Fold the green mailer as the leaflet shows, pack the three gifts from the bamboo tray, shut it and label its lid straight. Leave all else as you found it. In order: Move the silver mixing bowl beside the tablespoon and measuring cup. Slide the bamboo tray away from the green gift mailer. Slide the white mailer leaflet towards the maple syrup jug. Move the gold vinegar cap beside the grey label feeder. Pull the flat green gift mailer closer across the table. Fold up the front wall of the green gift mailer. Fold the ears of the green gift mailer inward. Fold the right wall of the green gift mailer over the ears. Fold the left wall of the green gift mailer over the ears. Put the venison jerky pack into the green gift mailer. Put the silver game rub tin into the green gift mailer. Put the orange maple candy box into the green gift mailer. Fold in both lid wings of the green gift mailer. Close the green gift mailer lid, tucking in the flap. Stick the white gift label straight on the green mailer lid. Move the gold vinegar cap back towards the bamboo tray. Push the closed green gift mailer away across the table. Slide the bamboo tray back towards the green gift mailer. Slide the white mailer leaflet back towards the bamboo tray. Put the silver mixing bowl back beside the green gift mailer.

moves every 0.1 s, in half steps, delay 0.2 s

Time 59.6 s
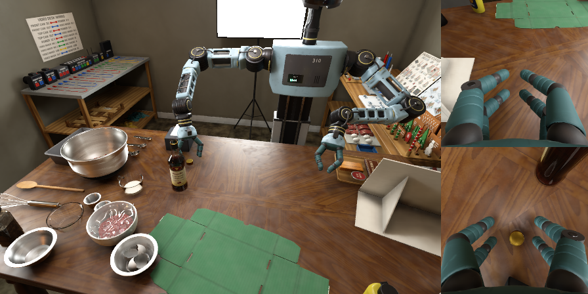C535 R466658464513591460405499468060t519462631i519538631m481538631r481462631e473577554 L599646425463564433413500549015t518516631i519484631m481484631r481516631e695611476

R615474385479516497500
R622488374476518497500e500546422
R623494370473520496500
R626496367472520498500
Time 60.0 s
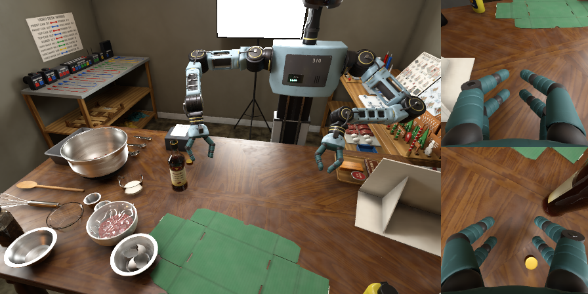C535 R480651449511587452404498474060t519462631i519538631m481538631r481462631e473580550 L599646425463564433413500549015t518516631i519484631m481484631r481516631e695612476

R628498369472520498500
R628498369471520496500
R628500369471520496500
R628500369471520496500e562566378
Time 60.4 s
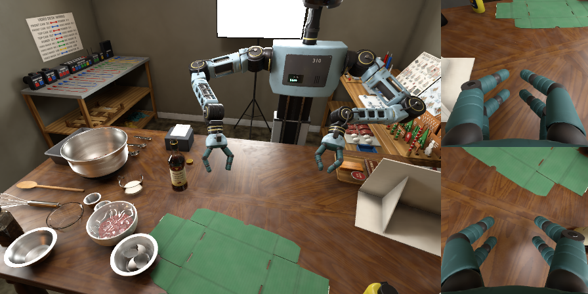C535 R498651429507580441401497485060t519462631i519538631m481538631r481462631e474588535 L599646425463564433413500549015t518516631i519484631m481484631r481516631e694611476

R628500369472520498500
R626498367472522498500
R628500369472522498500
R626500370472522498500e626554386
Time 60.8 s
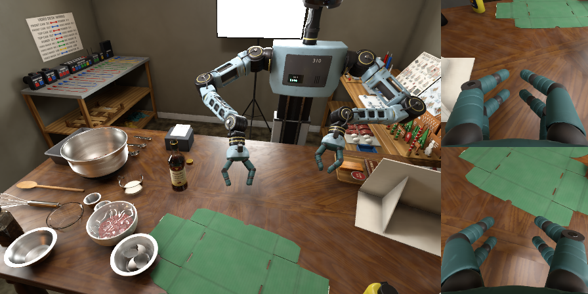C535 R517651408501571430400497495060t519462631i519538631m481538631r481462631e482598517 L599646425463564433413500549015t518516631i519484631m481484631r481516631e695612476

R624502374472520498500e639542391
R598500405479516500500
R563500444
R530500477493504501500
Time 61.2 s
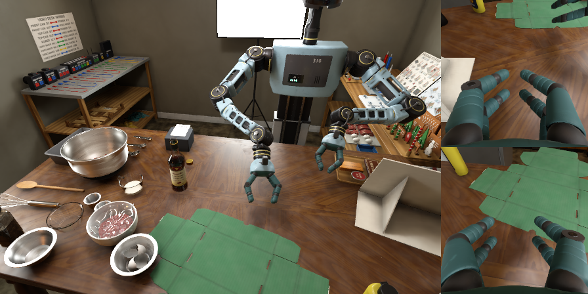C535 R536651387494561421400500507060t519462631i519538631m481538631r481462631e500606500 L599646425463564433413500549015t518516631i519484631m481484631r481516631e695611476

R509500495
hold
hold
hold
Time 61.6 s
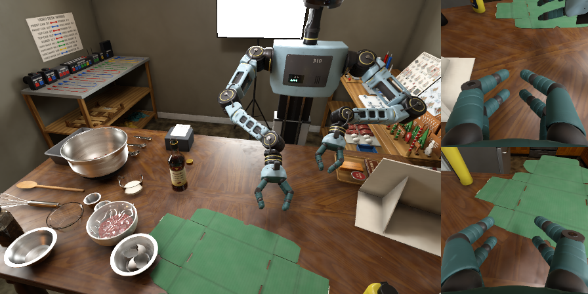C535 R541650382492557419400500510060t519462631i519538631m481538631r481462631e509608494 L599646425463564433413500549015t518516631i519484631m481484631r481516631e695611476

hold
B500498500
B502488500
B504473500
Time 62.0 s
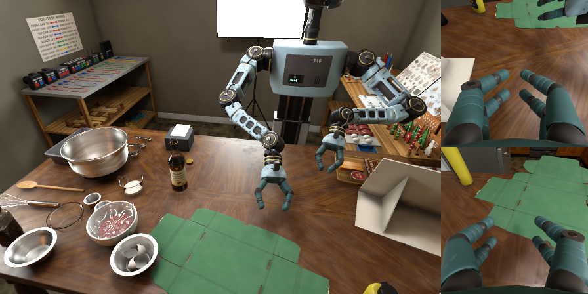C535 R541651382492557418400500510060t519462631i519538631m481538631r481462631e509608494 L599646425463564433413500549015t518516631i519484631m481484631r481516631e695611476

B506458500
B507449499
B507446499
B507450500
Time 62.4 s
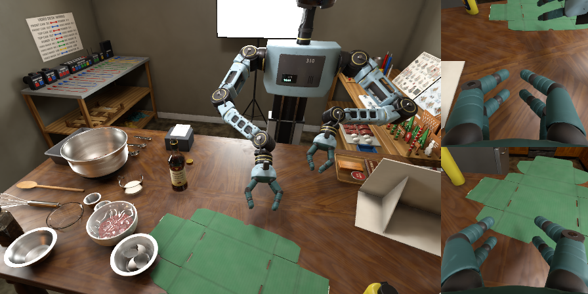C535 R529651383492557418400499510060t519462631i519538631m481538631r481462631e499608494 L587646425462564433413500549015t518516631i519484631m481484631r481516631e684612477

B506460500
B504473500
hold
hold
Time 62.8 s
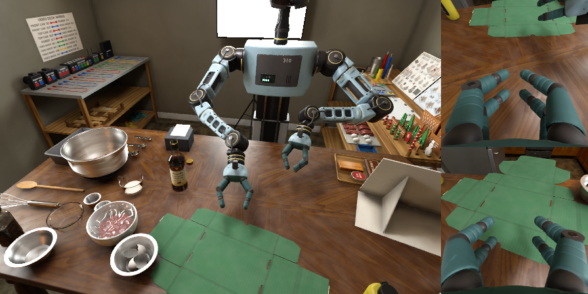C535 R508651384492557418400500510060t519462631i519538631m481538631r481462631e479608496 L566646427463564433413501549015t518516631i519484631m481484631r481516631e664611478

hold
hold
hold
hold
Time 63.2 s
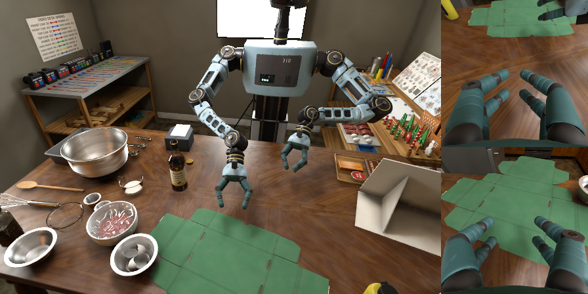C535 R509650384492557418400499510060t519462631i519538631m481538631r481462631e476608496 L567646427463564433413500549015t518516631i519484631m481484631r481516631e661611479

hold
hold
hold
hold
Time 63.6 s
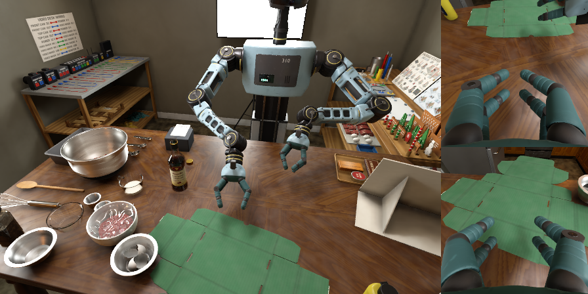C535 R507651384492557418400500510060t519462631i519538631m481538631r481462631e476608496 L565646427463564433413500549015t518516631i519484631m481484631r481516631e661611478

hold
R498502501
R495520488
R494540474
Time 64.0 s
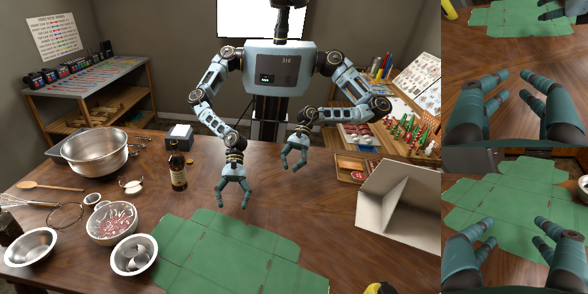C535 R508651384492557418400500510060t519462631i519538631m481538631r481462631e476608496 L566646427463564433413500549015t518516631i519484631m481484631r481516631e661611478

R493558464
R492566462
R492564472
R494556484
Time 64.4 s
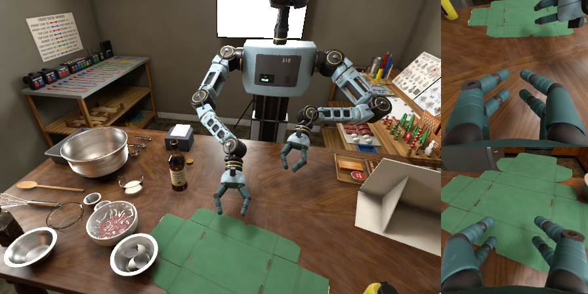C535 R507657380492557419400500510060t519462631i519538631m481538631r481462631e480609494 L566646427463564433413500549015t518516631i519484631m481484631r481516631e661611478

R496544495
R498532501
R498520504
hold
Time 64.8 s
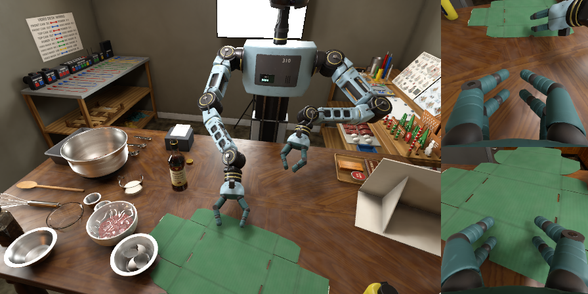C535 R506665377492557418400500510060t519462631i519538631m481538631r481462631e488611492 L566646427463564433413500549015t518516631i519484631m481484631r481516631e661611478

R500506503
hold
hold
hold
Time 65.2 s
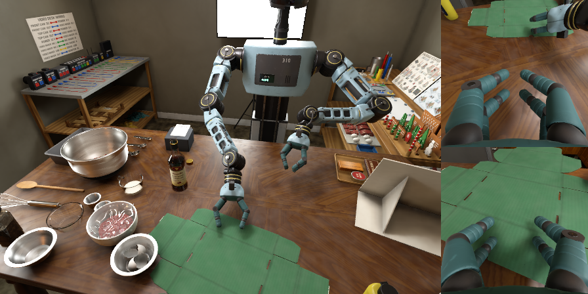C535 R506666377492557418400500510060t519462631i519538631m481538631r481463631e489612492 L566646427463564433413500549015t518516631i519484631m481484631r481516631e661611478

R503506510 L496506467498502501500
R508506519 L493512433497504503500
R515506527 L491516403497506503500
R518506534r500498500 L491518393494506502500e474492475
R524506540 L490518388494506502500
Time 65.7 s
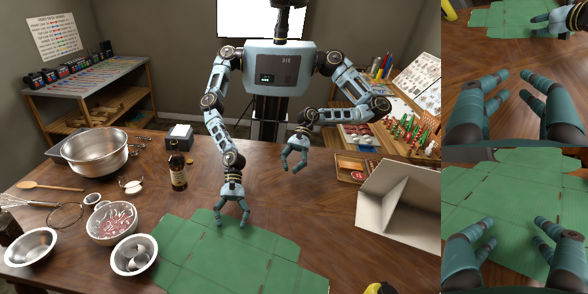C535 R507666377492557418400500510060t519462631i519538631m481538631r481463631e489612492 L565647423462564433413500549015t518516631i519484631m481484631r481516631e660612478

R526506543m500499501r500497501 L490518388494506502500
R529506546r500497501 L491518387495506504500
R529506546502498499500r500498500e489530530 L491516387495508504500
R529506546m500497500r500501500e494536534 L491518387495508504500
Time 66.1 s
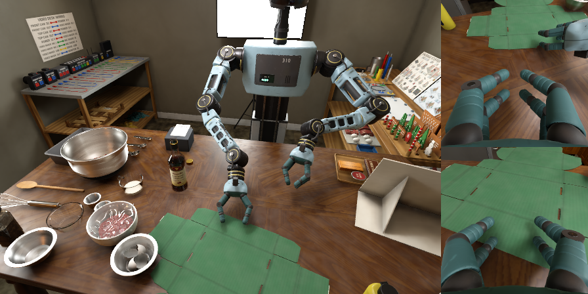C535 R510666382492557418400500510060t519462631i519538631m481539631r481463631e485615495 L564650406459562433415500552015t518516631i519484631m481484631r481516631e656611474

R526506546m500496500 L490518386494506502500
R526506543m500495500 L490518386494506502500
R525506542 L492516391494506502500e429478463
R521506537m500495500 L496510420494504502500e444480471
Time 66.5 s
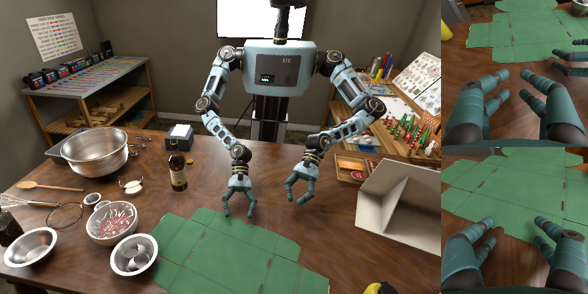C535 R514667389492557418400499508060t519462631i519538631m481541631r481461631e483619500 L562653389455560434417500556015t518516631i519484631m481484631r481516631e649609469

R517506533
R512506524m500495499e503516513
L500498494
hold
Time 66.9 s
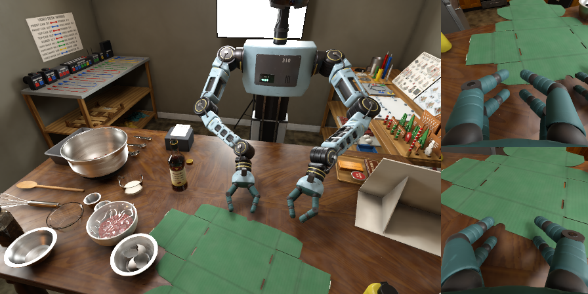C535 R518667394492557418400499508060t519462631i519538631m481539631r481462631e482622503 L561656375453558434418500558015t518516631i519484631m481484631r481516631e640607465

hold
hold
Rm500495500
R501500504t500505500i500495500m500492500r500506499 L503498503501500502500t500506500i500494500m500494500r500506500
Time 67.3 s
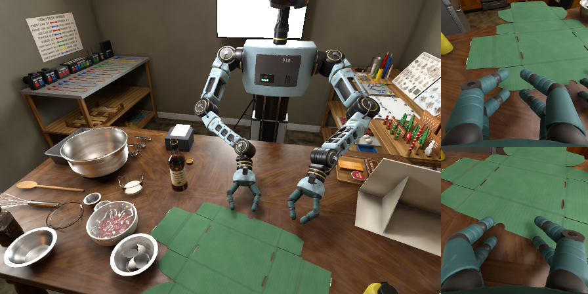C535 R518667395492557418400499508060t519462631i519538631m481538631r481462631e482623504 L561656374453557433418500558015t518516631i519484631m481484631r481516631e639607464

R498482504m500494500r500510499 L521494503504494505500t500512500i500488500m500488500r500512500
R490462503502500496500t500505500i500495500r500505500 L544492502508488509500
R462448498501496492500t500505500i500495500m500495500r500505500 L562488503509484514500m500492500
R431446495500490487500t500505500i500495500m500495500r500503500 L571486503510482515500
R405452493500486484500i500495500r500503500e423456518 L574486503510482515500
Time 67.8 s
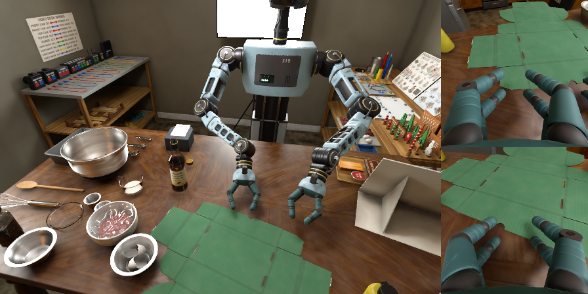C535 R518665396493557418400499508051t519467631i519534631m481534631r481469631e481623505 L563655374453558433417498556034t518526631i519476631m481476631r481525631e641607465

R390458493500484482500t500503500i500495500m500495500r500505500e419448519 L568486503510482515500
R383460491500484482500t500501500i500498500m500498500r500501500 L549490503508486509500
R386462492500486482500t500503499i500495499m500495499r500505499
R414470494501490486500t500500501i500501500m500500501r500499500 L514498501503496503500
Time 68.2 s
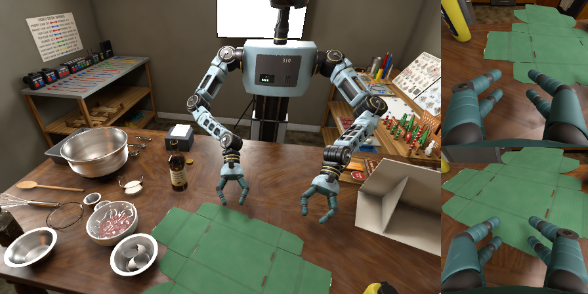C535 R507658394501558419400506503041t519471631i519529631m481529631r481472631e471618507 L574653374455558432413488547039t518528631i519472631m481472631r481528631e649607468

Rt500500501i500501500
Rm500502501
hold
R498496501
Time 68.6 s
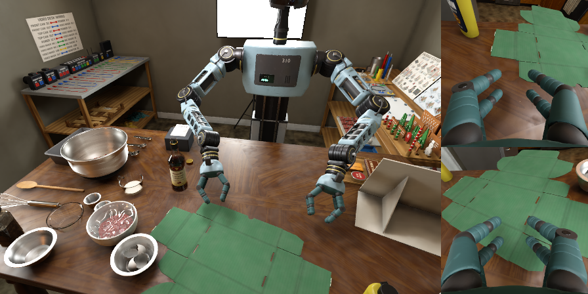C535 R492653393511558419401514496039t519472631i519527631m481527631r481473631e462611510 L578653374456558431411485544039t518528631i519472631m481472631r481528631e652606469

L500498503
hold
B500501499
B499508491
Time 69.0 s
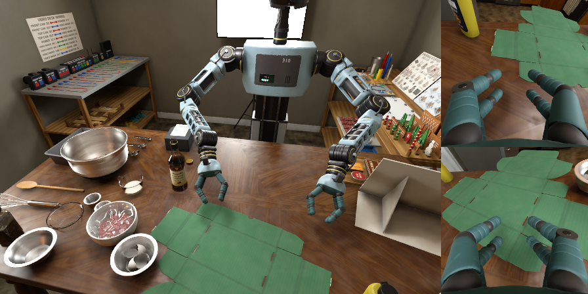C535 R492653393512558420401515496040t519472632i519528631m481528631r481472631e462610510 L578653374456558431411485544039t518528631i519472631m481472631r481528631e652606469

B498522476
B497537460
R513496502498500501500 B496549449
B496554443
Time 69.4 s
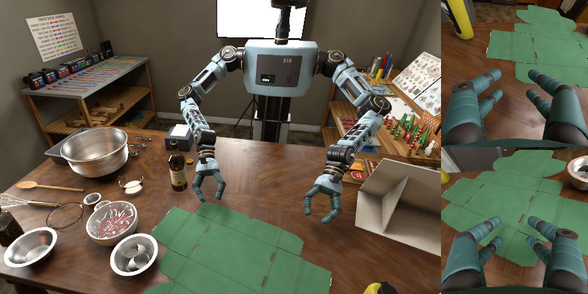C535 R489653396508558419401515501040t519472632i519528631m481528631r481472631e464610513 L574653373453558433413485548039t518528631i519472631m481472631r481528631e653606466

B496553444
B497546451
B497534463
B498519479
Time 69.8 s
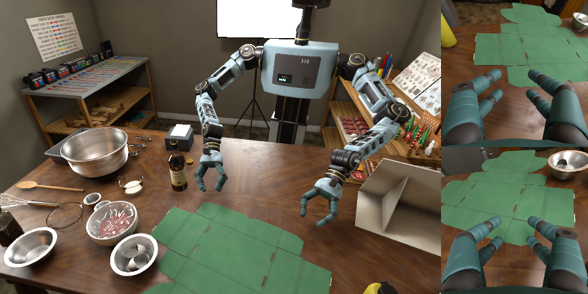C535 R489652407495558419402515516040t519472632i519528631m481528631r481472631e480610526 L570653371443558442422484561039t518528631i519472631m481472631r481528631e660606451

hold
hold
hold
hold
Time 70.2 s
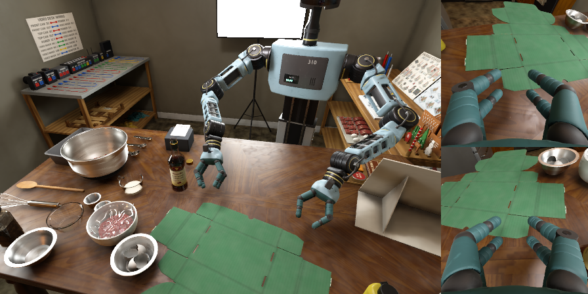C535 R488653411491558419403515521040t519472632i519528631m481528631r481472631e488610532 L566653370440558445426485565039t518528631i519472631m481472631r481528631e661606443

hold
R493512480 L492514481
R479528460 L476528460
R467542442 L462542443
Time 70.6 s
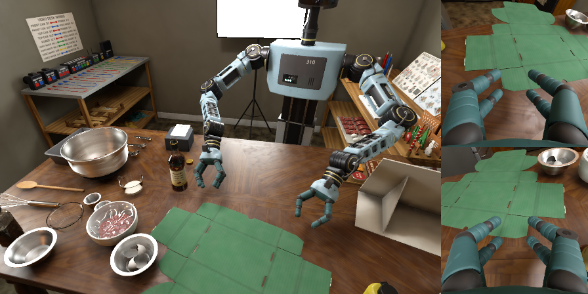C535 R487653411491558419403515521040t519472632i519528631m481528631r481472631e488610532 L566653371440558445425485565039t518528631i519472631m481472631r481528631e661606444

R463548434 L459548435
R467548442 L464546442
R475544455 L474544454
R485538473 L484538472
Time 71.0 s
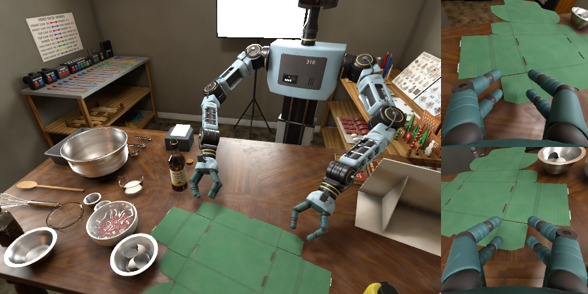C535 R483659402492558419403516521040t519472632i519528631m481528631r481472631e492610523 L560660362440558446426484565039t518528631i519472631m481472631r481528631e651607442

R493530488500502503500 L494530487
R497520497 L497520497
hold
L501506504500500500500
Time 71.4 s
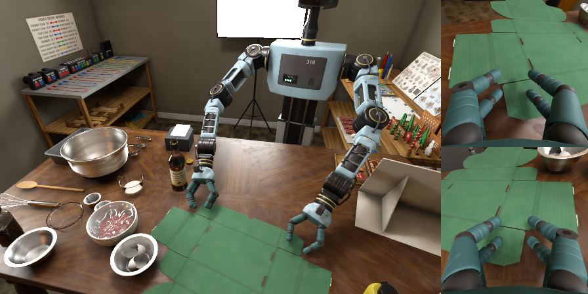C535 R480665397491558419403515521040t519472632i519528631m481528631r481472631e499609514 L558666357440558445426484565039t518528631i519472631m481472631r481528631e637607444

hold
hold
hold
Lm500498501
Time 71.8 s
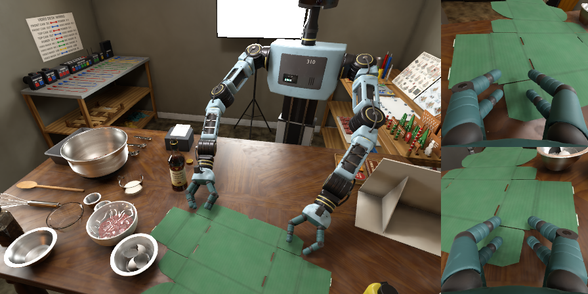C535 R480666397491557419403514521040t519472632i519528631m481528631r481472631e501610513 L558666357440558445426485565039t518528631i519472631m481473631r481528631e634607444

Rm500500499
R506502500 L498504507m500497501
R512502498 L495504510
R515502496 L491502511
R517502496m500499500 L490502513m500497501
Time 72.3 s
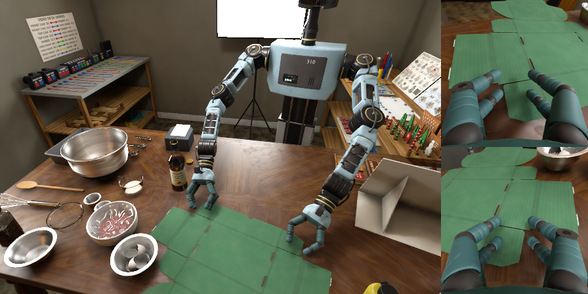C535 R480666397490558419403514521040t519472632i519528631m481529631r481472631e501610512 L558666357440558445426485565039t518528631i519472631m481473631r481528631e634607445

R519502505 L495500519
R524502516e482506523 L506502529e543496490
R529502531m500498501e471512540 L518504540m500501501e566498489
R533502545 L530506551m500503500e579504491
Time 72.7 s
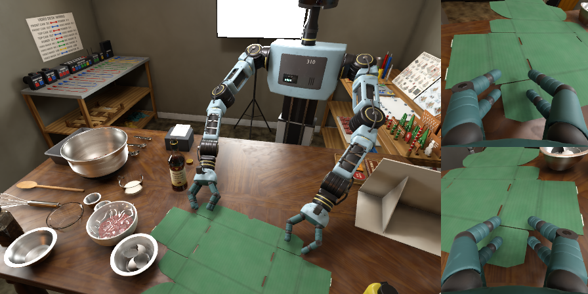C535 R482666396490558419403514522040t519472632i519528631m481529630r481472631e502610512 L556666358440558445426485565039t518528631i519472631m481468631r481528631e634607444

R538502554m500498501 L537506560e587514500
R542504559 L541506565m500502500e587520508
R543504560 L543504566e585522514
R544504562 L544504568e581522518
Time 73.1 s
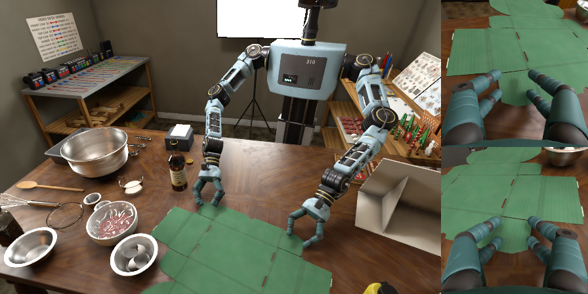C535 R487666402490558419403514522040t519472632i519528631m481528631r481472631e497612519 L560666364440557444426485565039t518528631i519472631m481472631r481528631e645607443

R542504562 L543504566e576520522
R542504562 L541504565e569516523
R540502557 L540504560e562514524
R538502554 L539504556e556510523
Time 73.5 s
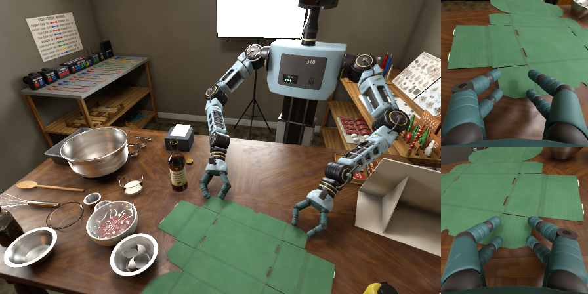C535 R493666411490557419403514522040t519472632i519528631m481528631r481472631e494617529 L566666373440557444426485565039t518528631i519472631m481473631r481528631e658611446

R533502548 L534504550503498500500m500499500e546508521
R528502539 L529504541m500498500e538506517
R519502529m500501499 L520504530e525502511
hold
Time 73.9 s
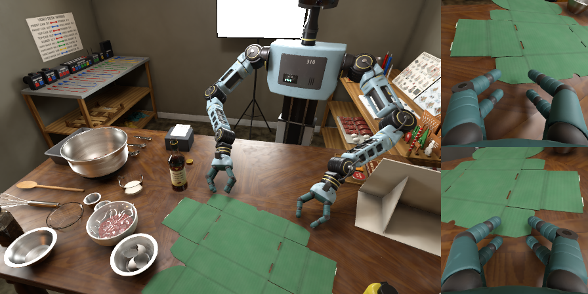C535 R498666419490558419403514522040t519472632i519528631m481527631r481472631e492619537 L572666381440558444425485565039t518528631i519472631m481474631r481528631e667613449

Lm500497500
L504504505500500500500
Rm500501500
hold
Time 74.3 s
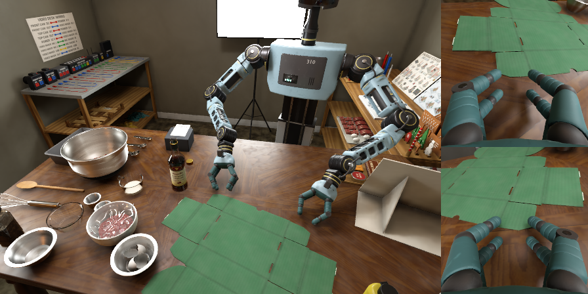C535 R500666421490558419403514521040t519472632i519528631m481527630r481472631e492620540 L573666384440558444425485565039t518528631i519472631m481473631r481528631e671613451

Rm500502501
R500498500t500507499i500494500m500496501r500506500 L501498502t500494500i500506500m500504501r500494500
R497478487t500513499i500488500m500489500r500512500 L489480491t500488500i500512500m500511500r500488500
R492460465500502503500i500488500m500489500 L475460477499498498500t500488500i500512500m500511500
R479458431499506508500t500505500i500495500m500495500r500505500 L443458457493498495500t500497499i500506499m500506499r500495499
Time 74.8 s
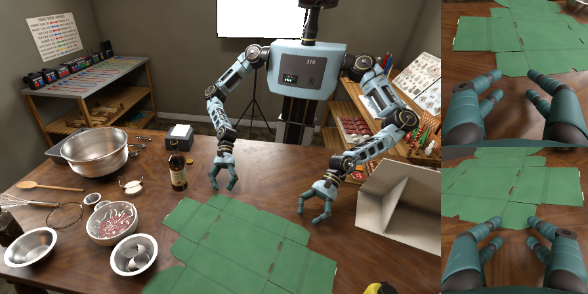C535 R500666421490558419403514522034t519476631i519526631m481526631r481475631e492620540 L574666384440558444425485565034t518525631i519475631m481474631r481525631e671613451

R469470401500510516500t500502500i500496500m500496500r500504500 L414472442488496492500t500490496i500517493m500517494r500484494
R459486380498514520500t500502499i500496499m500497499r500504499e559486377 L391488432484496490500t500497499i500505498m500504499r500496499
R457496371498516523500t500506498i500491497m500492497r500509497e574476364 L383498429483494489500t500490497i500513495m500513495r500487495
R464510389498514520500t500501500i500498500m500498500r500502500 L392510437484496490500t500503502i500494503m500495503r500505503
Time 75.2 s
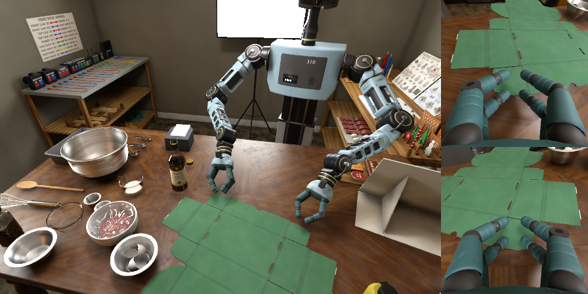C535 R496661410486557419404510524016t519484631i519517631m481517631r481483631e494619533 L565661377442557442424489564008t518514629i519489629m481488629r481512629e664612448

R474524417499512517500t500503500i500495499m500495499r500505499 L413522450485496492500t500499500i500503500m500504500r500496500
R487532453t500497502i500503502m500502502r500497502 L444530471t500505503i500492504m500493504r500507504
R496532480t500498501i500503501 L473532489m500495502r500505502
R499522496 L490524501i500494502
